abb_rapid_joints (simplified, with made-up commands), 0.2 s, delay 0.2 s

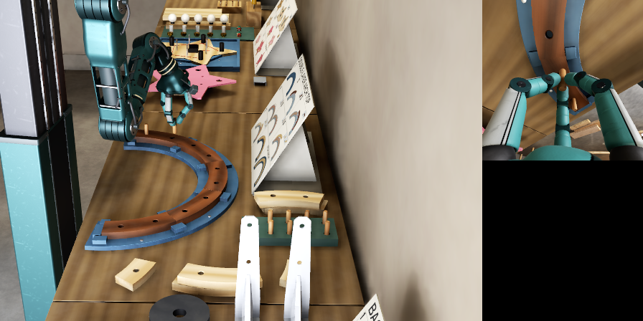R joints -84 2 129 -36 -106 -137, 175 293 952, 0 -1 -100, -92 -39 0, 8, tips 0 -12 152, 10 6 152, -11 6 152. Torso joints 743. Base. Camera 635 -1575 1788, -12 88 -45, 99 15 2
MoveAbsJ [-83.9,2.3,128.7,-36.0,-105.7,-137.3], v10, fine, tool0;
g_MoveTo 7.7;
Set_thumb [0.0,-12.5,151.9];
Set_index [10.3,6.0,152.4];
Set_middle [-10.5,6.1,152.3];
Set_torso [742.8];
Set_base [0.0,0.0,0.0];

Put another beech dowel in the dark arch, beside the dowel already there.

MoveAbsJ [-86.6,3.2,123.4,-34.7,-101.8,-134.7], v150, fine, tool0;
g_MoveTo 0.0;
Set_thumb [0.0,-7.7,149.2];
Set_index [3.4,2.0,149.0];
Set_middle [-3.6,2.1,148.9];
Set_base [-0.1,0.0,0.0];
